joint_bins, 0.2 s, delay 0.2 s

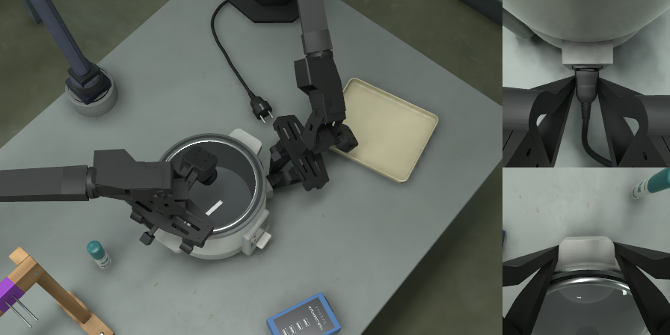R joints 49 31 62 -3 91 -55, 393 -109 137, -1 -9 -100, -97 -23 3, 63. L joints 33 30 90 32 58 86, 414 128 33, -16 -43 -89, -93 36 -1, 24. Camera 782 -265 1232, -32 28 -91, 70 72 -2

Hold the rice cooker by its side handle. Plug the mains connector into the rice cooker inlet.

128 128 128 128 128 128 226 128 128 128 130 129 128 73
